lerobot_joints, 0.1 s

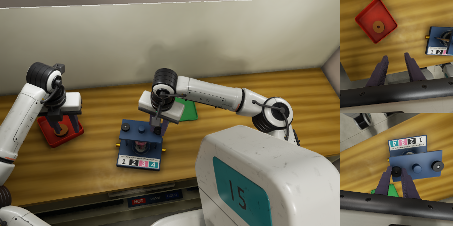R joints 106 0 -90 70 -75 96 -78, 463 54 174, 0 0 -100, 52 85 0, 26. L joints 106 54 -88 84 -82 106 -152, 495 345 198, 0 0 -100, -8 -100 0, 45. Torso joints 337. Camera 43 187 990, 50 -19 -85, -19 -98 11
{"right_j1.pos": 106.4, "right_j2.pos": -0.2, "right_j3.pos": -90.0, "right_j4.pos": 70.0, "right_j5.pos": -74.6, "right_j6.pos": 95.6, "right_j7.pos": -77.6, "right_grip.pos": 20, "left_j1.pos": 106.4, "left_j2.pos": 53.9, "left_j3.pos": -87.6, "left_j4.pos": 84.5, "left_j5.pos": -81.7, "left_j6.pos": 106.3, "left_j7.pos": -152.4, "left_grip.pos": 35, "t1.pos": 337.4}

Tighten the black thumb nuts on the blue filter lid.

{"right_j1.pos": 107.7, "right_j2.pos": -0.2, "right_j3.pos": -92.0, "right_j4.pos": 70.0, "right_j5.pos": -72.6, "right_j6.pos": 94.3, "right_j7.pos": -50.1, "right_grip.pos": 0, "left_j1.pos": 106.3, "left_j2.pos": 54.0, "left_j3.pos": -87.6, "left_j4.pos": 84.5, "left_j5.pos": -81.8, "left_j6.pos": 106.3, "left_j7.pos": -152.4, "left_grip.pos": 35, "t1.pos": 337.7}
